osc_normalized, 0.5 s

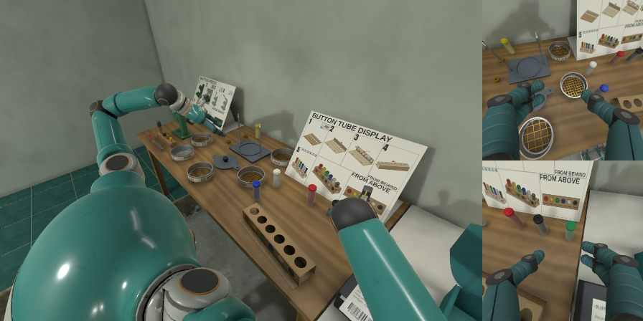R 520 -283 160, 65 18 -74, 28 -96 1, 55, tips 0 -37 145, 12 36 147, -12 36 147. L 466 266 255, 66 -19 -72, -28 -96 0, 55, tips 0 37 145, 12 -36 147, -12 -36 147. Base. Camera 71 -423 646, 48 67 -57, 79 -61 -6

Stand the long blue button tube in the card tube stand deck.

[0.000, 0.000, 0.000, 0.000, 0.000, 0.000, 0.12, 0.000, 0.000, 0.000, 0.000, 0.000, 0.000, 0.000, 0.000, 0.000, 0.065, -0.640, -0.347, -0.012, -0.021, -0.395, 0.12, 0.000, 0.000, 0.000, 0.000, 0.000, 0.000, 0.000, 0.000, 0.000, 0.000, 0.000, 0.000]
